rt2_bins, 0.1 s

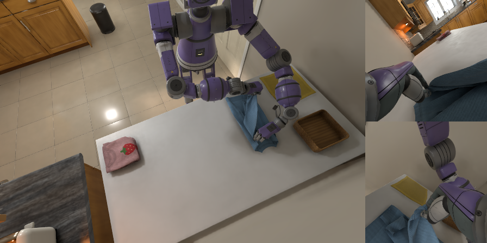R 307 267 955, -5 28 -96, -19 94 28, 0, tips 18 41 123, 16 57 125, 7 45 63, -11 43 56. L 540 238 840, 13 -28 -95, -37 88 -31, 0, tips 16 -41 123, 17 -56 125, 7 -45 63, -10 -43 56. Base. Camera 888 -149 1833, -47 -2 -88, 13 99 -9

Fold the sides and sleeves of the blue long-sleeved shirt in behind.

0 124 124 123 125 129 128 255 128 128 128 128 128 128 128 128 128 128 128 128 128 128 128 128 128 128 255 128 128 128 128 128 128 128 128 128 128 128 128 128 128 128
